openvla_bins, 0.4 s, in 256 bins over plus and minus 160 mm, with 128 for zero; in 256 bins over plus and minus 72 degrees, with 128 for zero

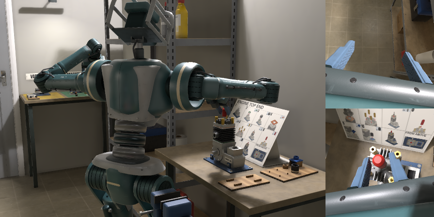R 300 15 1818, 43 64 63, 76 12 -64, 36. L -376 -184 2026, -16 61 77, 97 -5 24, 95. Base. Camera 612, -1 -98 -18

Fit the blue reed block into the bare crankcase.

131 94 108 127 127 128 83 128 128 128 128 128 128 220 128 128 128
